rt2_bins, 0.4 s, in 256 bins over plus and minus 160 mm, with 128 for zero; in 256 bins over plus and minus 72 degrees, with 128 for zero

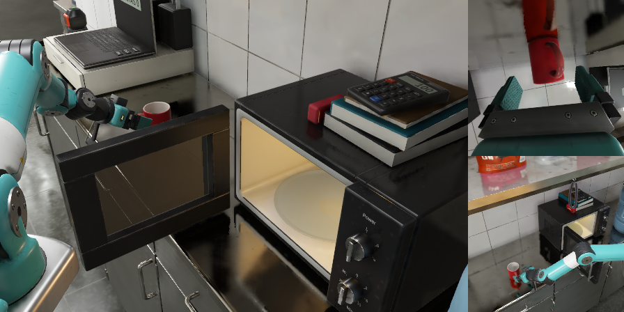R 919 -14 90, 72 -41 -56, 49 87 0, 94. Camera -123 -497 682, 83 16 -54, 19 -98 0

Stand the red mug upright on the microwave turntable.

0 153 113 111 128 128 128 0
